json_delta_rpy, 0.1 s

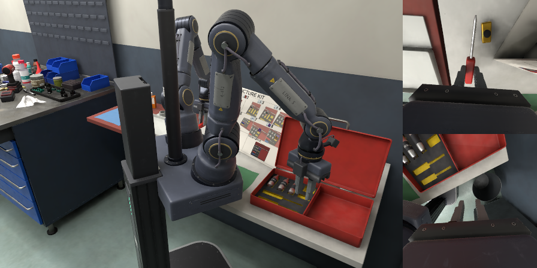R 224 -408 193, 0 0 -100, 16 -99 0, 26. L 273 419 73, -15 -7 -99, 47 -88 -1, 19. Base. Camera -328 -930 741, 36 82 -45, 91 -41 -2

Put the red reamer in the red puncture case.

{"right": {"position": {"x": -12.3, "y": -8.5, "z": 5.0}}, "left": {"position": {"x": -7.4, "y": -19.1, "z": 12.1}, "rotation": {"roll": 0.3, "pitch": -0.1, "yaw": -1.5}, "grip": 0.00}}
